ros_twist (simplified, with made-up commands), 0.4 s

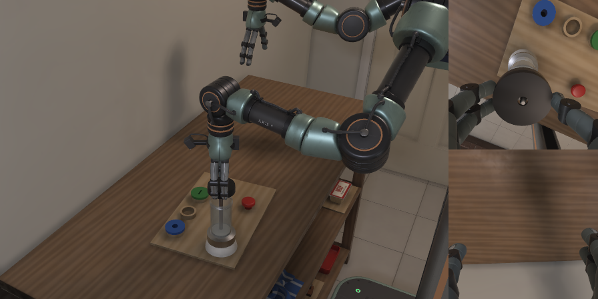R 615 -86 307, 0 0 -100, 0 100 0, 126, tips 0 -75 146, 12 74 147, -12 74 147. L 431 487 210, 0 0 -100, 41 -91 0, 59, tips 0 38 145, 12 -38 147, -12 -38 147. Base. Camera -33 1335 928, 40 -74 -54, -88 -47 0

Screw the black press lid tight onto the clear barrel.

right_twist: {linear: {x: 0.000, y: 0.000, z: 0.000}, angular: {x: 0.00, y: 0.00, z: 0.00}}
right_gripper: {position: 0.126}
right_thumb: {thumb_x: 0.000, thumb_y: 0.000, thumb_z: 0.000}
right_index: {index_x: 0.000, index_y: 0.000, index_z: 0.000}
right_middle: {middle_x: 0.000, middle_y: 0.000, middle_z: 0.000}
left_twist: {linear: {x: -0.001, y: 0.000, z: -0.017}, angular: {x: 0.00, y: 0.00, z: 0.00}}
left_gripper: {position: 0.044}
left_thumb: {thumb_x: 0.000, thumb_y: 0.000, thumb_z: 0.000}
left_index: {index_x: 0.000, index_y: 0.000, index_z: 0.000}
left_middle: {middle_x: 0.000, middle_y: 0.000, middle_z: 0.000}
cmd_vel: {linear: {x: 0.000, y: 0.000}, angular: {z: 0.000}}
